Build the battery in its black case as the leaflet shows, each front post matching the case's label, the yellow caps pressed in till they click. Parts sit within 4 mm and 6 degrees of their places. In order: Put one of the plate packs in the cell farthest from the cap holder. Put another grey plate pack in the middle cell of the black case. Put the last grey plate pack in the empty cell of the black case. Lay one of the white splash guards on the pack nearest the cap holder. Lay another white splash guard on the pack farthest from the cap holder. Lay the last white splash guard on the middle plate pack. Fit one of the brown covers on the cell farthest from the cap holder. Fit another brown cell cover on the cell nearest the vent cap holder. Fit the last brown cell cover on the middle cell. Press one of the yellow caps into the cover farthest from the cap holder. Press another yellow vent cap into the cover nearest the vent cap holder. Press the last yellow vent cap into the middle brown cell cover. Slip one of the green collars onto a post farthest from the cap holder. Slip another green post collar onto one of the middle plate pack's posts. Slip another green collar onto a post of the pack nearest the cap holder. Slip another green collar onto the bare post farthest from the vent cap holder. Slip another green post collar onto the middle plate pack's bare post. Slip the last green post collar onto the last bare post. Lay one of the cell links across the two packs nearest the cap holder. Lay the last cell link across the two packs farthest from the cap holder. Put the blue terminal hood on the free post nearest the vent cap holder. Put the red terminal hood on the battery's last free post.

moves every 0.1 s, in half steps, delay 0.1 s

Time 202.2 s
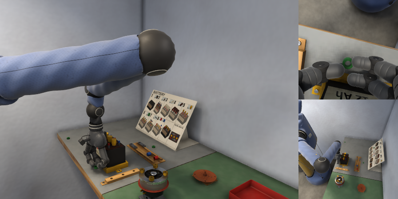C513 R442632483500600500430500571007t500482659i515515661m485509659e499503403

R497460500
R497448500e493470482
R496434501
R499430504
R511426509500506500500
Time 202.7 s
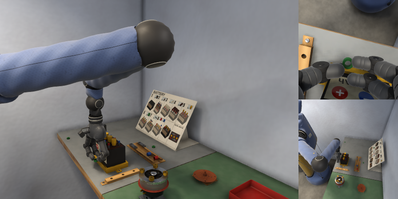C513 R442622483500600500429500571007t500482659i515515661m485509659e498497400

R528422517500512500500e486464472
R552420533497522500500
R570424546497530500500
R580446553500534500500
R581472549500534500500e499496504
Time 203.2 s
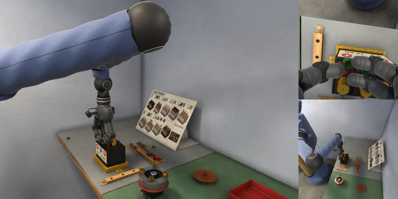C513 R452602489500600500441500580007t500482659i515515661m485509659e495488395

R563502539499526499500e503504514
R539522526500518497500e504512518
R515530510
R503520503
R496510499
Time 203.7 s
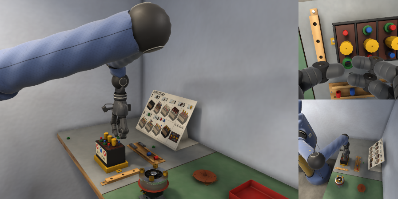C513 R467603498499600500458500591007t500482659i515515661m485509659e495488398

hold
R497498500
hold
hold
R499498501
R500502503
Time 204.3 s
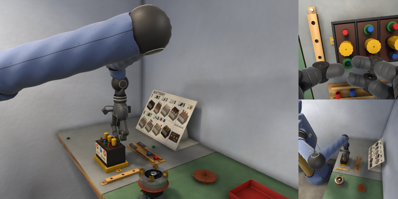C513 R467605498500600500458500591007t500482659i515515661m485509659e496489398

R500506503
R499508501
R496504499
R494500497
R493498498
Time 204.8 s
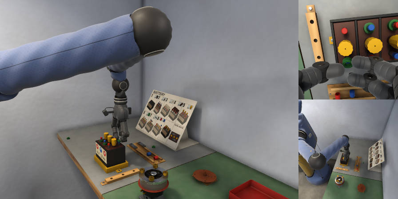C513 R467606498500600500458500591007t500482659i515515661m485509659e496490399

R493498498
R496500499
R497502500
R499504501
R497504500
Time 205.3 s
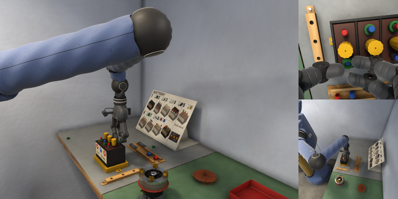C513 R467607498500600500458500591007t500482659i515515661m485509659e496491399

R497502500
hold
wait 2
Rt500502499i500497498
Rt500500499i500499500
Rt500498500i500502500m500502500
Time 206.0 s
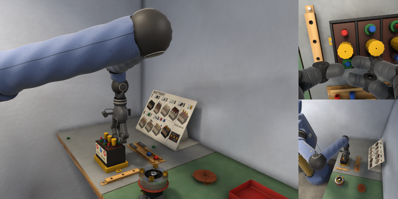C513 R467608498500600500458500591007t500482659i515515661m485509659e496491399

Rt500497500i500503500m500503500
Rt500496500i500505500m500506500
Rt500489500i500512500m500515501
Rt500491500i500510499m500515501
Rt500494500i500508499
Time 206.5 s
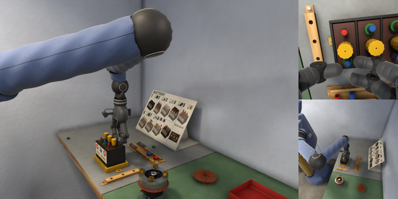C513 R467608498500600500458500591018t500477659i515520661m485516659e496491399

Ri500505500
hold
Ri500503500
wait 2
Ri500502501
R499496501
R500490503
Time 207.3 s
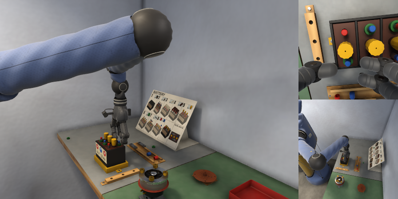C513 R467608498500600500458500591034t500471659i515528659m485527660e496491399

R507490513i500501501
R518494527i500499500
R536506546e499500540
R554520567500498500500i500498500e501504555
R565530581e502512568
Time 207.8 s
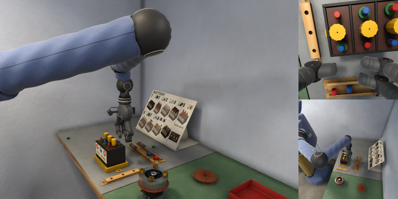C513 R473608505500600500458500591034t500471659i515528660m485527660e496490404

R570538586501498499500e502520574
R572540586e499522579
R572540586500498497500e498528581
R571538587501498496500e495530583
R571540587503498497500e490528588
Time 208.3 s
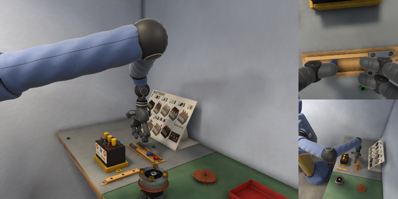C513 R493620530499600499456501590033t500471659i515527660m485527660e495496429

R568536584503498497500
R563532576
R549526559
R532516539
R517506520503498497500
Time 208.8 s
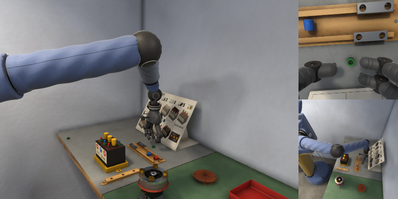C513 R507628547499600499455500589033t500471659i515527660m485527660e493501445

R504500507
hold
hold
hold
R497510500t500505500i500495500m500495500
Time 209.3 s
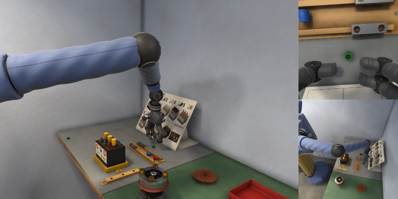C513 R509629549500600500454500589033t500471659i515527660m485527660e492502447

R497520500
R497530500i500495500m500495500e498520518
R497532503t500503500i500495500m500495500
R496528501t500503500i500495500m500495500
R496520499i500495500m500495500
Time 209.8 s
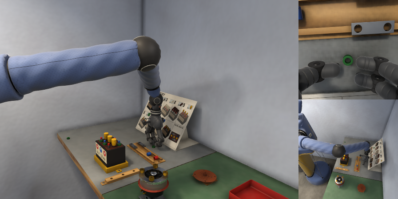C513 R509636549500600500454500589022t500476659i515521660m485521660e492505449

R496508499500500500500t500504500i500495500m500495500
Rt500504500i500495500m500495500
Rt500504500i500495500m500495500
Rt500504500i500495500m500495500
Rt500500499i500499499m500495500
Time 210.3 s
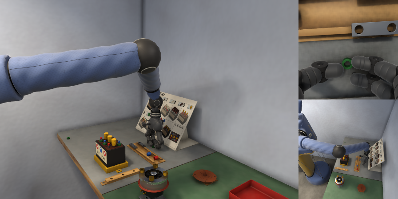C513 R509638549500600500454500589010t500481659i515514661m485513660e492507449

Ri500500499m500495500
Rt500502499i500498499m500500499
Rt500504499i500497499m500500499
R497494500t500505498i500496499m500500499
R497492500i500495498
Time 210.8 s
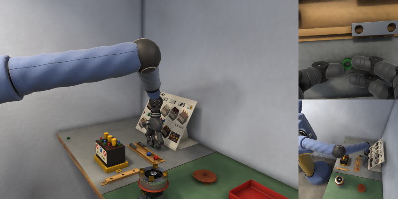C513 R509638549500600500454500589008t500482659i515514661m485510659e492507449

R497486500
R497480500
R497474500
R497472500
R499480499
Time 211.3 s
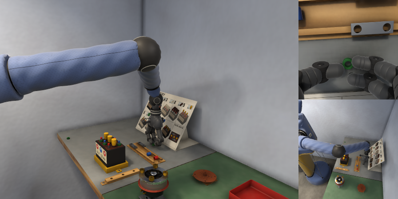C513 R509634549500600500454500589007t500482659i515515661m485509659e492505449

hold
hold
R497496500
R494494500
R486490494
R475484486
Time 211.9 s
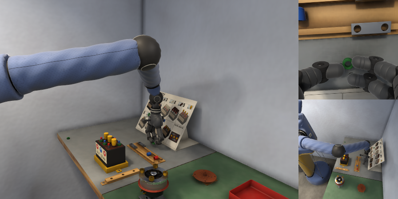C513 R509632549500600500454500589007t500482659i515515661m485509659e492504448

R454472473500502500500e505482473
R435460460
R419452451500502500500
R409446446
R403446444499502501500e505472451
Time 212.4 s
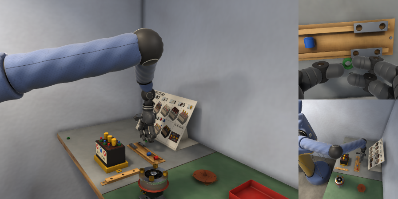C513 R496625541500600501455499590007t500482659i515515661m485509659e494499439

R403444444499504501500e501468458
R402444442e501472458
R405444442497502503500e501476458
R406446444497502503500e501478460
R410452445e499480467
